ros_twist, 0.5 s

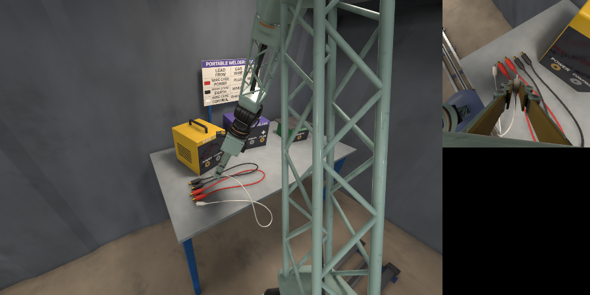R 603 -124 138, 20 29 -94, 74 -67 -5, 18. Base. Camera 58 166 678, 74 -41 -54, -49 -87 0

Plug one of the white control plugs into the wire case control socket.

twist: {linear: {x: 0.117, y: -0.157, z: -0.012}, angular: {x: -0.03, y: -0.01, z: -0.69}}
gripper: {position: 0.000}
cmd_vel: {linear: {x: 0.000, y: 0.000}, angular: {z: 0.000}}
